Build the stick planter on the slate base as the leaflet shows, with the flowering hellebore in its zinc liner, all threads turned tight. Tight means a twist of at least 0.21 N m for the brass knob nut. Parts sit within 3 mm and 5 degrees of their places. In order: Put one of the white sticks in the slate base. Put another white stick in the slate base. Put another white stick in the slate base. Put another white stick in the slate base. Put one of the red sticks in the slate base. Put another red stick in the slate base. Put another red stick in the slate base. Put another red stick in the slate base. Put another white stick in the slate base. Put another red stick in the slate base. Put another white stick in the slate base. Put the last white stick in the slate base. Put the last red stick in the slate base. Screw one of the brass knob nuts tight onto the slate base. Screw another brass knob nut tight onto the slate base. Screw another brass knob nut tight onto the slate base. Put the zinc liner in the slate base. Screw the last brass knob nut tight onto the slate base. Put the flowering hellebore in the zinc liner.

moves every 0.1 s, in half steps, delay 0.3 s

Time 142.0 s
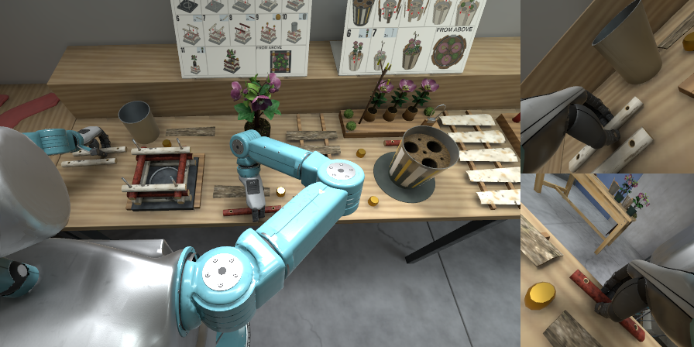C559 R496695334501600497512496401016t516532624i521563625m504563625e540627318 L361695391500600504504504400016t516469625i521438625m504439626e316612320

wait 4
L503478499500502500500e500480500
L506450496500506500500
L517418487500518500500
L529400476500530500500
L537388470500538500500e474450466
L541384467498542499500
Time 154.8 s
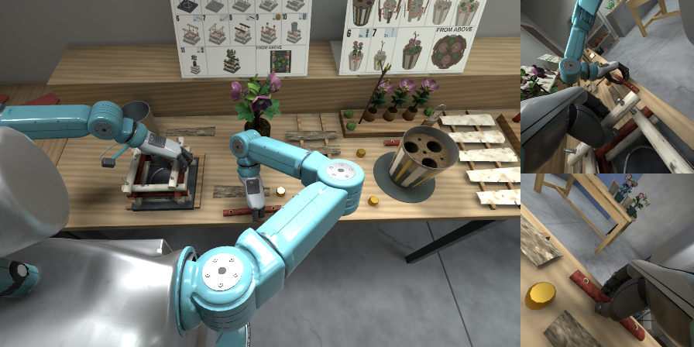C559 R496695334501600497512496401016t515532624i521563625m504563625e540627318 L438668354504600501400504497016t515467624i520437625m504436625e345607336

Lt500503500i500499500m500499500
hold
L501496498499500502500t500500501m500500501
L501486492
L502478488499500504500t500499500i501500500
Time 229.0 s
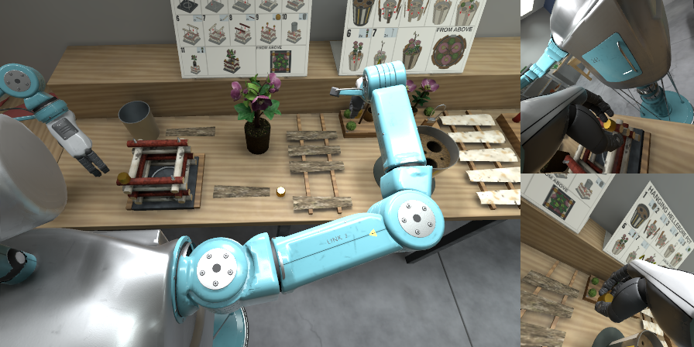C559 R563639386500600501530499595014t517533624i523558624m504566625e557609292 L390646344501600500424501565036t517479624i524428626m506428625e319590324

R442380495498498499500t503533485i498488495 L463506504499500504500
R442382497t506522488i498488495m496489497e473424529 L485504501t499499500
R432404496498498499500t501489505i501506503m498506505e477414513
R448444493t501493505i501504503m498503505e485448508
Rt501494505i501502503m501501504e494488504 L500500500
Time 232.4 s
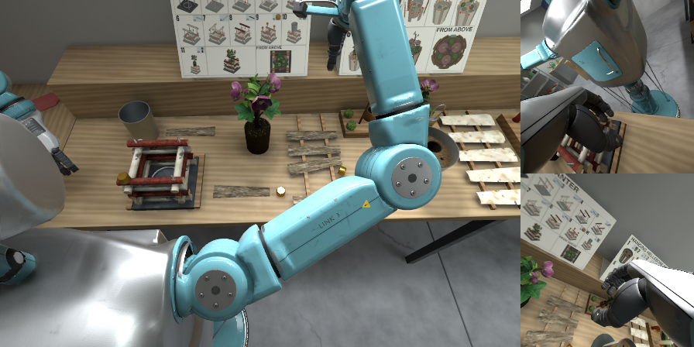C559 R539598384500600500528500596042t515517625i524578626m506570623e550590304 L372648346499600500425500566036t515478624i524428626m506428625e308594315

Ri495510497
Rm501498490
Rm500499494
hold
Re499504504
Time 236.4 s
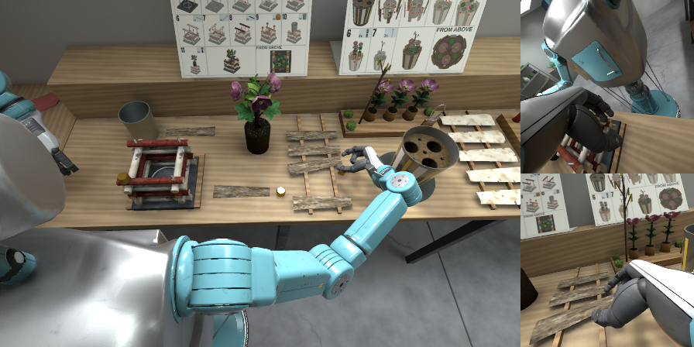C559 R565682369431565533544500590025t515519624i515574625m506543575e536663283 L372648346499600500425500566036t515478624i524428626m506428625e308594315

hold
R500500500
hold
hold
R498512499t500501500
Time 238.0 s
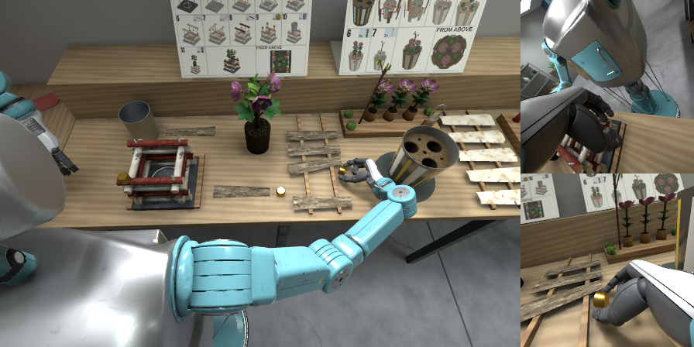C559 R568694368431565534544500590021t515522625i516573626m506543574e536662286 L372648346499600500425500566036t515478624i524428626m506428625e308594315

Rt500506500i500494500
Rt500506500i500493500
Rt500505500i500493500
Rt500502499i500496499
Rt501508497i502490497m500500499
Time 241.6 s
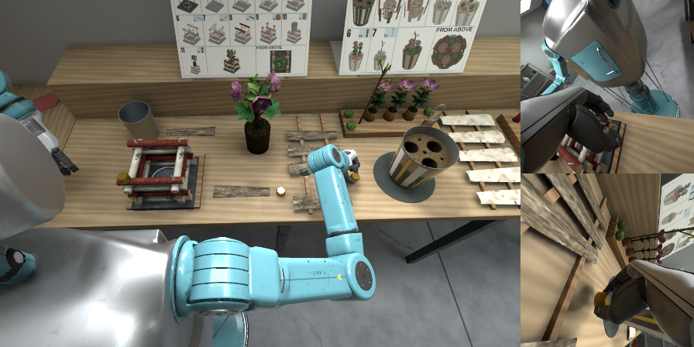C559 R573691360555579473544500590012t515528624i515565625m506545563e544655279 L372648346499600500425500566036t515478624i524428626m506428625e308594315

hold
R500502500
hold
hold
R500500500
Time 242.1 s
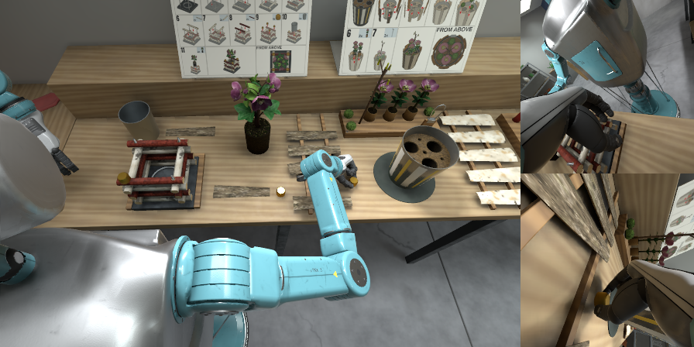C559 R573695360557577472544500590012t515528624i515565625m506545563e543657279 L372648346499600500425500566036t515478624i524428626m506428625e308594315

R500502500t502512497i502488497
Rt501504499i501496499
Rt500499500i500501500
Rt499499500i500501500
Rt499498500i500502500
Rt500498500i500502500
Rt500494500i500506500m500500502
Rt500494500i500507500m500499506
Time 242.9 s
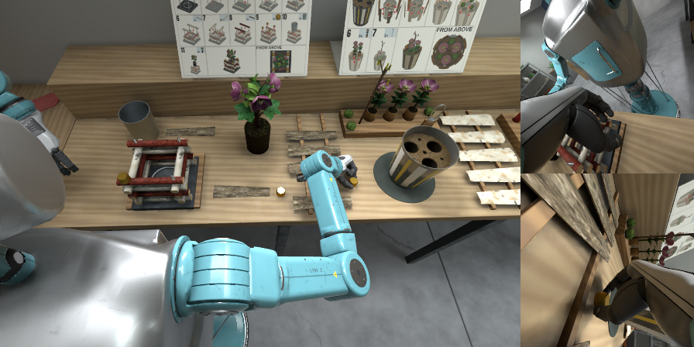C559 R573695360557577472544500590015t515526624i515568626m506545563e543657279 L372648346499600500425500566036t515478624i524428626m506428625e308594315

Ri500505500m500498507
Rm500499507
Rm500500505
hold
Rt500498500i500501500m500501502
Ri500502500
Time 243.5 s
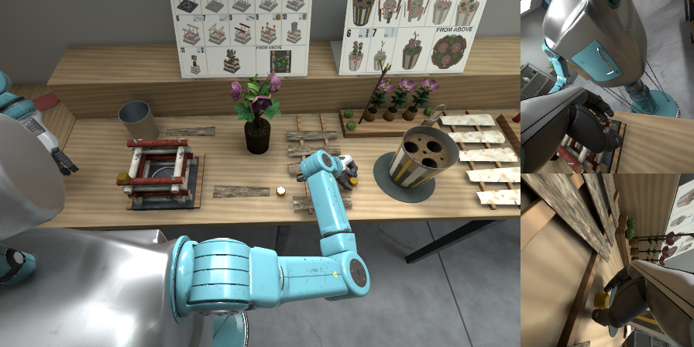C559 R573695360557577472544500590024t515520624i515574626m506543570e543657279 L372648346499600500425500566036t515478624i524428626m506428625e308594315

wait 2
R500498500501500503500t500498500i500502500
R503482499508500515500t500496500i500503500
R506464496514500532500t500498500i500501500
R510456495524502548500t500493500i500506500
R513460494529504558500t500498500i500502500
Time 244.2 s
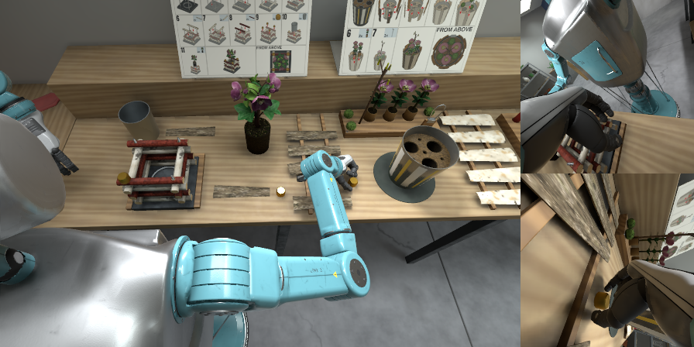C559 R573695360556579473544500590028t515517624i515577626m506544574e543656278 L372648346499600500425500566036t515478624i524428626m506428625e308594315

R513470492532504562500t500493500i500507500
R513484492531504559500t500492500i500508500
R508494496519504536500
R503498499506502513500
Rt501498500
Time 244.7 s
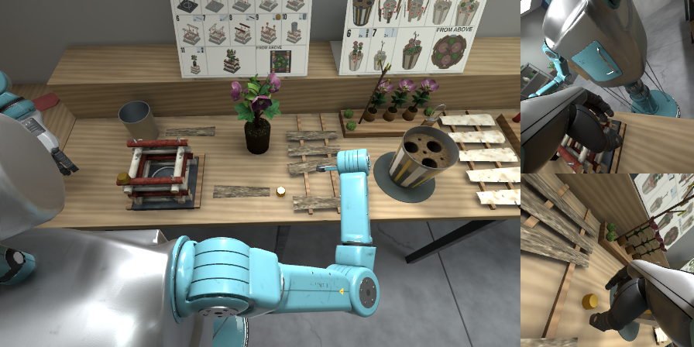C559 R574686359511599494546500589038t514510624i515584626m506544574e544655270 L372648346499600500425500566036t515478624i524428626m506428625e308594315

R500500500500500500500
hold
Rt500498500i501503500m500500504
Rt500494500i504508500m499505523
Rt500488500i506513499m498528544
Rt500486499i506513499m497551544
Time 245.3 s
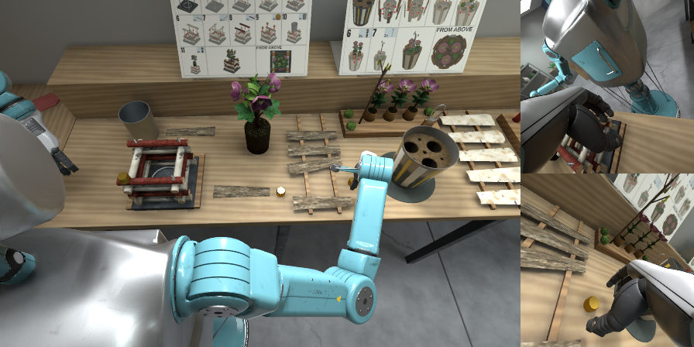C559 R575685359500600500547500588047t515504624i515589626m506544574e544656270 L372648346499600500425500566036t515478624i524428626m506428625e308594315

Ri505508499m500554527
Ri503504500m503537508
Rm503518500
hold
hold
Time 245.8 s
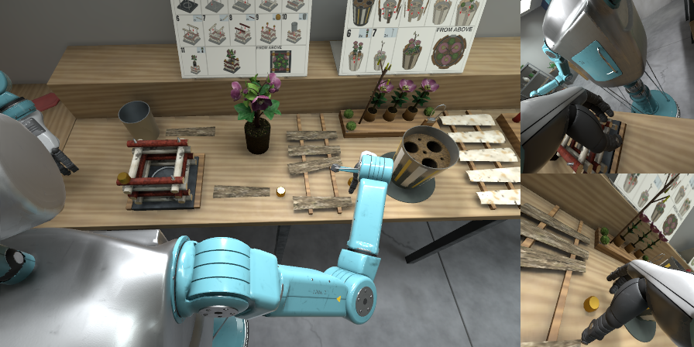C559 R575686359500600500547500588092t515490624i522605624m504589625e544656270 L372648346499600500425500566036t515478624i524428626m506428625e308594315

hold
Rt500505501i500499500m500498500
Rt500511501i500493500m500493500
R499502502t500515501i501489500m500487500
Rt500513500i501491499m500488500 L500496500
Rt500512500i500490500m500488500 L500484500
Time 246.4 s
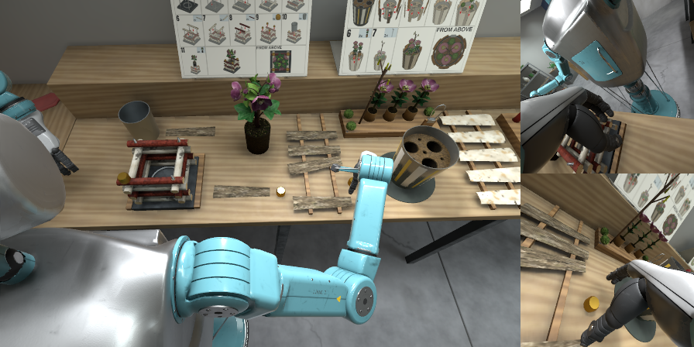C559 R575685359500600500547500588096t515489623i523604625m507606625e544656270 L372648346499600500425500566036t515478624i524428626m506428625e308594315

Rt500513500i500488500m500488500 L500470500
Rt500513500i500487500m500488500 L500466500
R498500499t500505500i500489500m500488500 L500470500
Rt500503500i500495500m500495500 L500482500
Rt500502500i500495500m500495500
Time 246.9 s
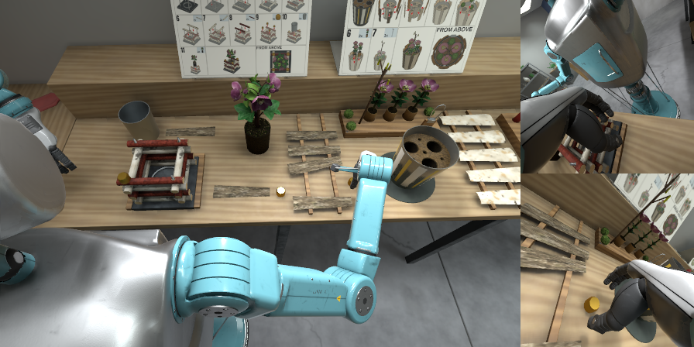C559 R575686359500600500547500588062t515510624i524587626m506588625e544656270 L372645346499600500425500566036t515478624i524428626m506428625e308593315

Rm500497500
Rt500501500i500499500m500499500
Rt500506499i500496499m500497499
Rt500501500i500499500m500499500
Rt500507499i500496500m500496500
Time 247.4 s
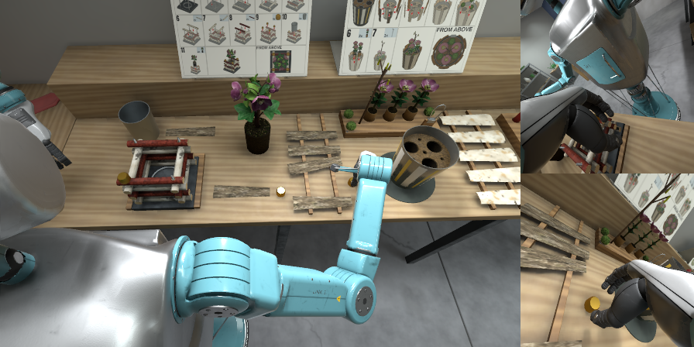C559 R574686359500600500547500588042t515518624i524575625m506576625e544656270 L372641346499600500425500566036t515478624i524428626m506428625e308592314

Rt500499500i500502500m500500501
Ri500502500
hold
R500504500
R499518502
R497534501t500502500i500498500m500497499
R497540501t500504500i500496500m500494499
R500538500i500496500m500495500
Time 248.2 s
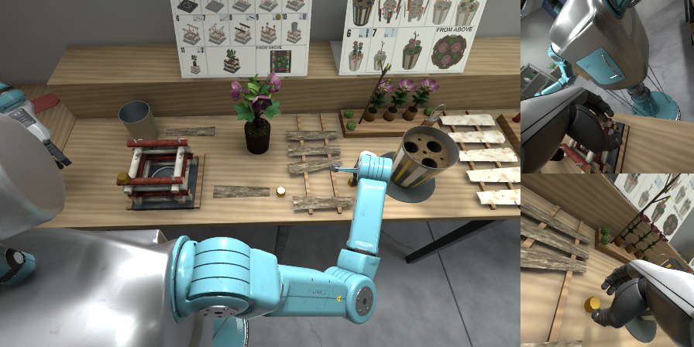C559 R574686359500600500547500588039t515520624i524574625m506574626e543657270 L372641346499600500425500566036t515478624i524428626m506428625e308592314

R500522500t500504500i500496500m500496500
Rt500503500i500496500m500496500
Rt500503500i500496500m500495500
Rt500503500i500496500m500501500
Rt499503500i500496500m500502500
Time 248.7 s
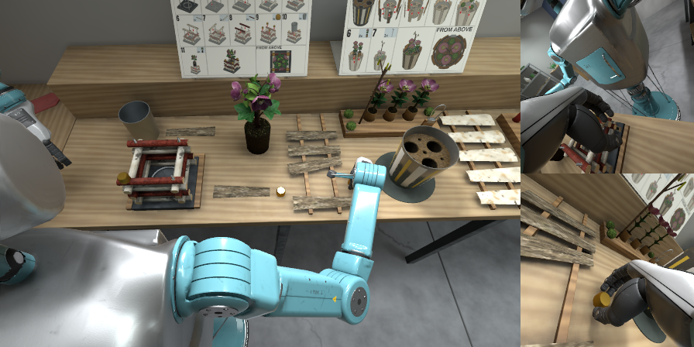C559 R574694359500600500547500588029t516524624i524570625m506568625e541659270 L372641346499600500425500566036t515478624i524428626m506428625e308592314

Rt499498500i500496500
Rt500503499i500499499m500498499
Rt501513497i499495498m500493498
hold
Rt501512497i499494499m500494498
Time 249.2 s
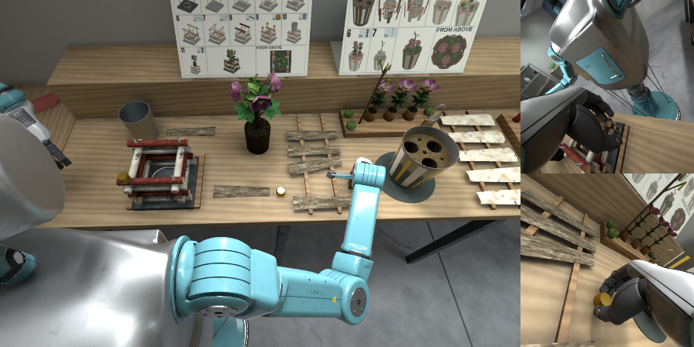C559 R574694359500600500547500588026t515526624i524565625m506568625e541659270 L372641346499600500425500566036t515478624i524428626m506428625e308592314

Rt501514496i499493498m499492497
Rt501517495i499492498m499491497
R500496500i499492498m499490497
R498474499t501519494i498491497m500489496
R491448501i498491497
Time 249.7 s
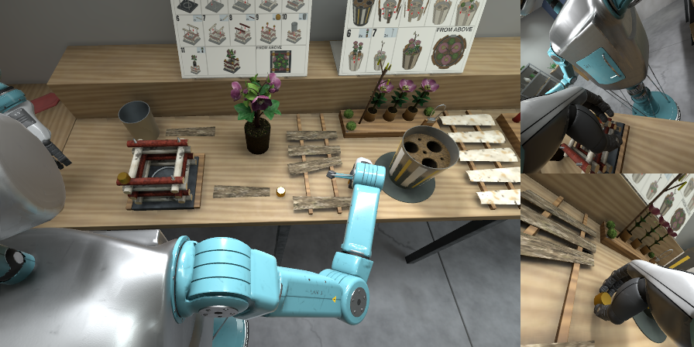C559 R574694359500600500547500588021t516529624i524564625m506566625e541659270 L372641346499600500425500566036t515478624i524428626m506428625e308592314

R473416504t501520494i498490497m500489496
R456392506t501522493m500488496
R445382507t501525491i499489497m500487495
R442380508499502502500t501526490i498488496m500486494
R441378507i498488496
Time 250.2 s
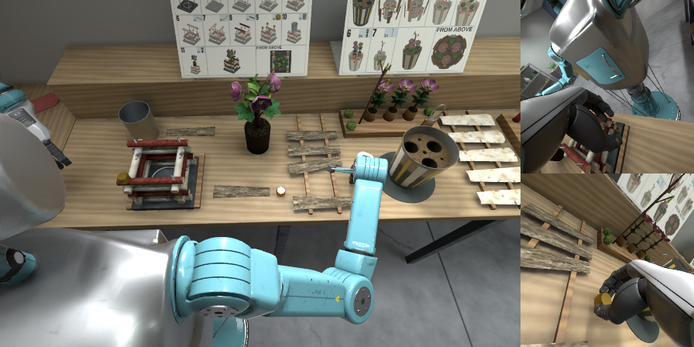C559 R571684359501600500547500588020t516529624i523563625m506565625e544656270 L372641346499600500425500566036t515478624i524428626m506428625e308592314

R441378507
R439378507e536416544
R442384508500498500500e537396534
R458412505e527410520
R472440503e516436510
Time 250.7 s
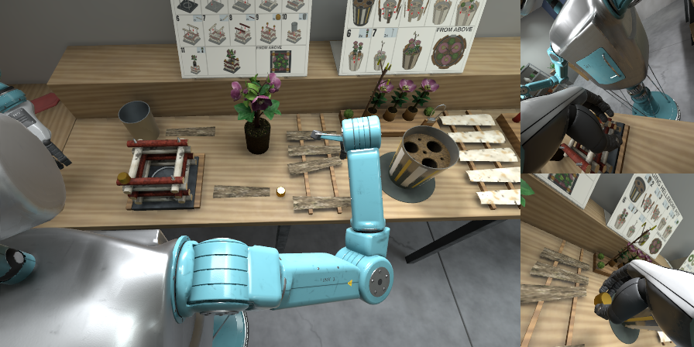C559 R554649362500600500548500588019t515530624i524563625m506566625e553639282 L372641346499600500425500566036t515478624i524428626m506428625e308592314

R478456503e511448506
R480458504e509444505
R480458504e508442501
R480456502e504454508
R478450501e490492543
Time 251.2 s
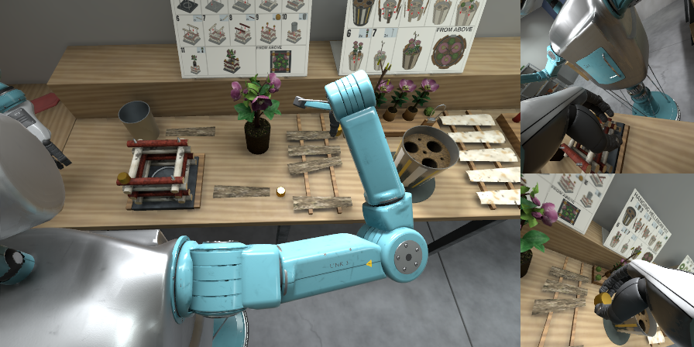C559 R545631363501600500547500588019t515530624i524563625m506566625e557623285 L372641346499600500425499566036t515478624i524428626m506428625e308592314

R473442504
R468436506e477498573
R458440505e486464548
R439450507e488440534
R425460508e488436528
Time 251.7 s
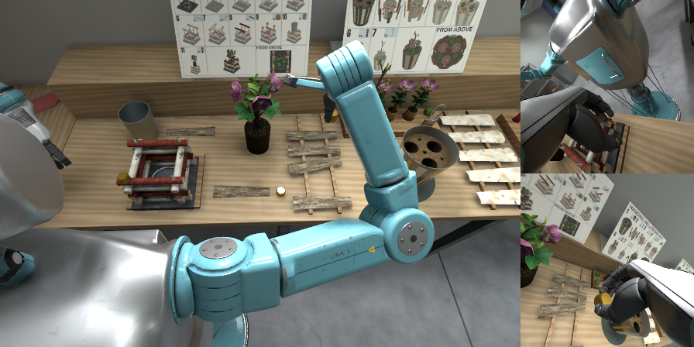C559 R539617364500600500547500588019t515530624i524563625m506566625e555616297 L372641346499600500425499566036t515478624i524428626m506428625e308592314

R408474511e482438534
R387488515e470440545 Le501496498
R372496516e458442555
R368498514e447442562
R366500516e436440563
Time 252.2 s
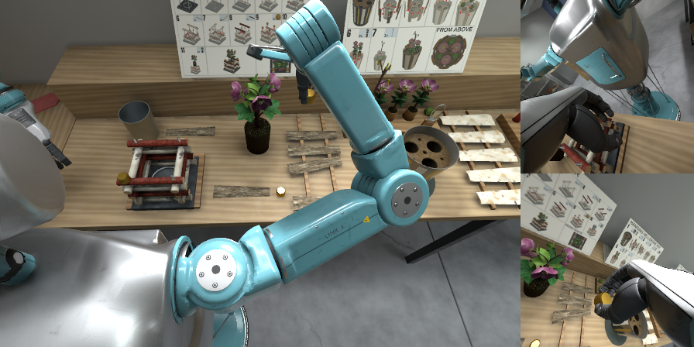C559 R519606366500600500547500588019t515530624i524563625m506566625e550599307 L372641346499600500425499566036t515478624i524428626m506428625e308591314

R366502516e428432556
R375520515e429432541
R390552513e437444529
R403582512e440470533
R409594512e437496544
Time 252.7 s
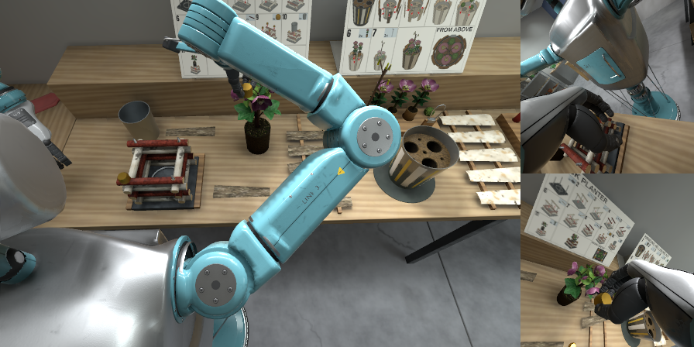C559 R487607370501600500547500588019t515530624i524563625m506566625e536586320 L372641346499600500425500566036t515478624i524428626m506428625e308592314

R412598510e433522553
R410598510t501525491m499485493e424530555
R412598510e424536550
R415594509e421542545
R427580509e429540535
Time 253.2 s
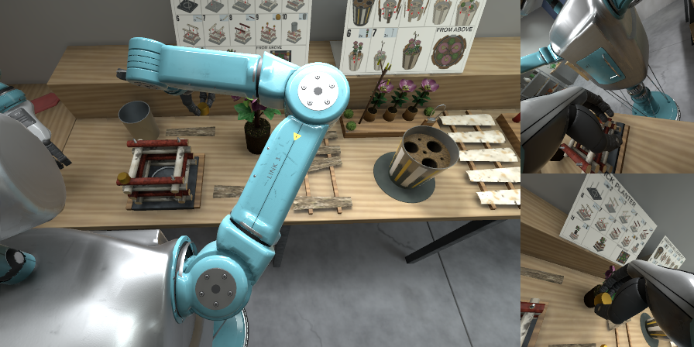C559 R460627373501600500548500588019t515530624i524563625m506566625e518580331 L372641346499600500425499566036t515478624i524428626m506428625e308592314

R447558505e448530522
R470534502e471518511
hold
R497500501
R500498500
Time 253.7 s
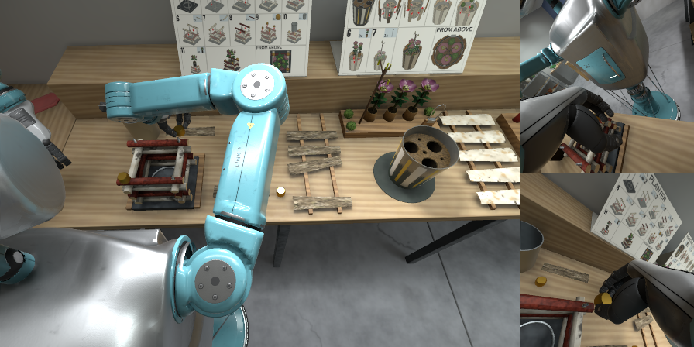C559 R439650375501600500547500588019t515530624i524562625m506565625e499589342 L372641346499600500425500566036t515478624i524428626m506428625e308592314

hold
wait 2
R499500502t503526490m500487495
R497504503
R497508503
R497510501
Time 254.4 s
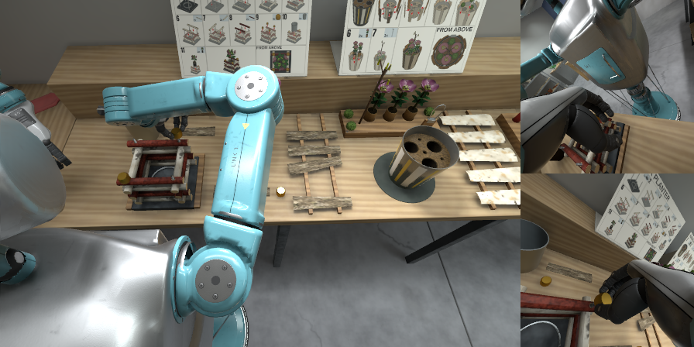C559 R438651376500600500547500588019t515530624i524562625m506565625e497590343 L372641346499600500425500566036t515478624i524428626m506428625e308592314

R498510499
R500510500
R500512500
R500512500
R500512500
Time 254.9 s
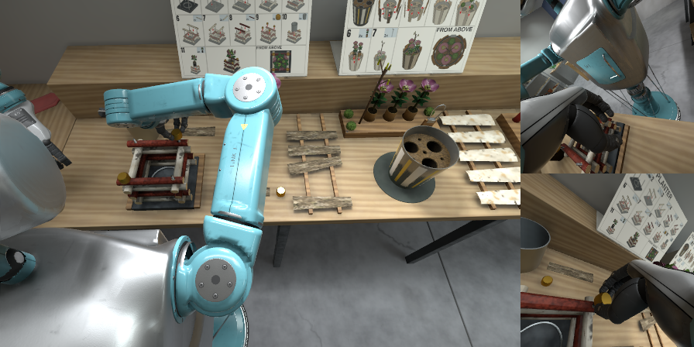C559 R437654376500600500547500588019t516530624i524563625m506566625e496592343 L372641346499600500425500566036t515478624i524428626m506428625e308592314

R500510500
R500506500
hold
hold
R501500503t502520493i499491497m500490496
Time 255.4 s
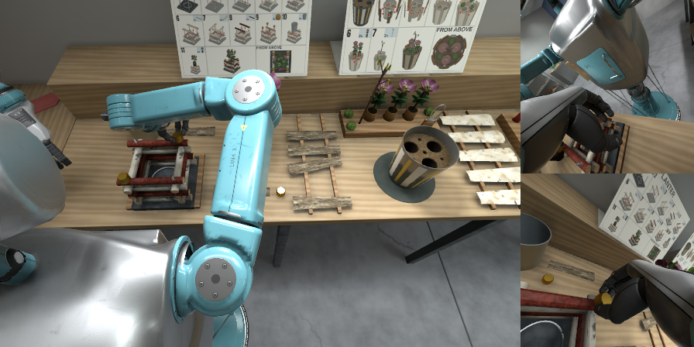C559 R437657376500600500547500588019t516530624i524562625m506566625e496593344 L372641346499600500425500566036t515478624i524428626m506428625e308592314

R503500503t500507498i500497499m500496499
R505500504t500499500i500501500m500501500
R505500504i500502500m500502500
R505498504t500500499i500503500m500503500
R504498506t500500499i500503500m500503500
R500500525t499497499i500506500m500506500
R493500544t499491500i500512501m500511500
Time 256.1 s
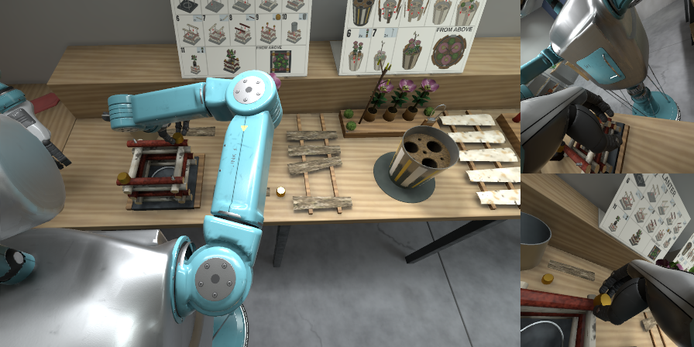C559 R438657376500600500547500588024t516525624i524564625m506567625e497594344 L372641346499600500425500566036t515478624i524428626m506428625e308592314

R502500551500496500500t500491500i500513501m500511500
R516500548500490500500t500495499i500510500
R531500534500486500500t499498500
R537500515500484500500t497500500i500502500
R536502493500486500500t493502500e544490488
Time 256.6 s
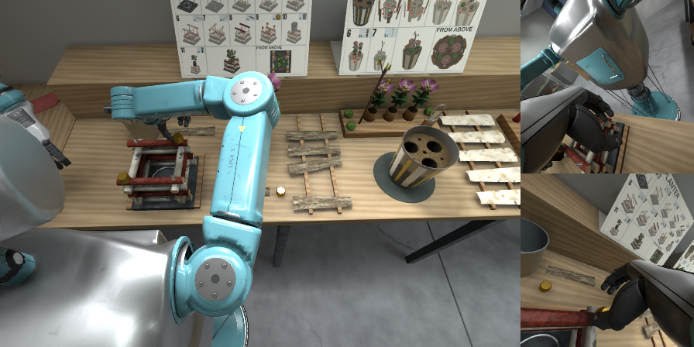C559 R437657383500600500546500589050t516511624i524575626m506577625e496595344 L372641346499600500425500566036t515478624i524428626m506428625e308592314

R530502474500484500500t489502500e542492487
R511504461500484500500t487497500e533496490
R489504458500484500500t491493500
R470504469498484499500t496492500
R459500484498484499500t500494500
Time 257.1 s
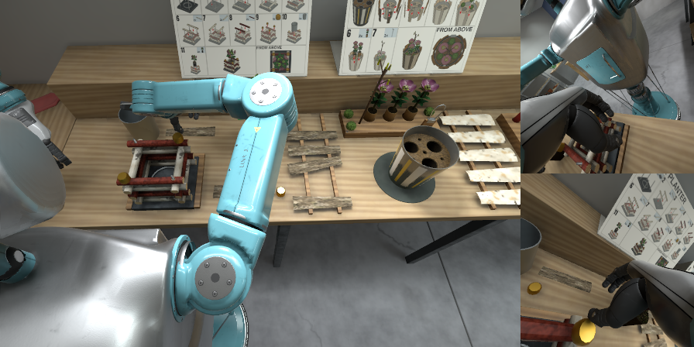C559 R445656386500600500534500594047t516519624i524580626m506580625e507594341 L372641346499600500425500566036t515478624i524428626m506428625e308592314

R458500505500486500500t503497500
R465500522500486500500t505500501
R480500535500486500500t507503501
R497500541500486500500t507507501
R516502535500486500500t505511501
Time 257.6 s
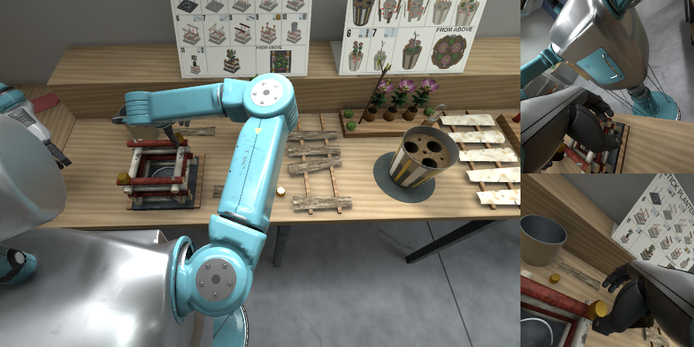C559 R437657381500600500520500598059t508506623i524580626m506580625e502594343 L372641346499600500425499566036t515478624i524428626m506428625e308592314

R532502524502486501500t501513500
R539500505502486501500t497511500e545496486
R537502485500486500500t493506499e548492483
R521502469498486499500t492500500
R503504461498484499500t493495500
